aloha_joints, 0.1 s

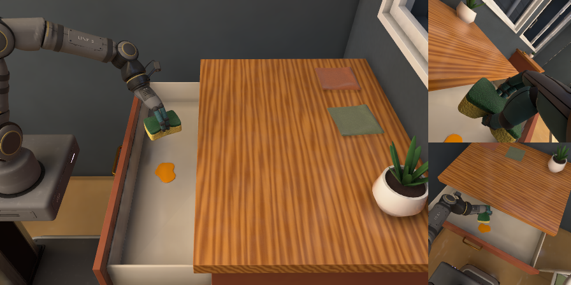R joints -70 18 -42 106 -45 63 117, 482 97 218, 23 -14 -96, 44 -86 24, 38, tips 13 12 105, 18 63 106, 4 63 106. Torso joints 493. Camera 624 -684 916, 0 71 -71, 100 -1 0
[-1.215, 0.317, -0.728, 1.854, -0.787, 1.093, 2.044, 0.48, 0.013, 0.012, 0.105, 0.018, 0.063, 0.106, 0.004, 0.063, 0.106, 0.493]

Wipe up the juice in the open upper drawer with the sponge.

[-1.179, 0.469, -0.702, 1.819, -0.675, 1.122, 2.162, 0.29, 0.012, 0.020, 0.105, 0.018, 0.059, 0.106, 0.004, 0.060, 0.105, 0.493]
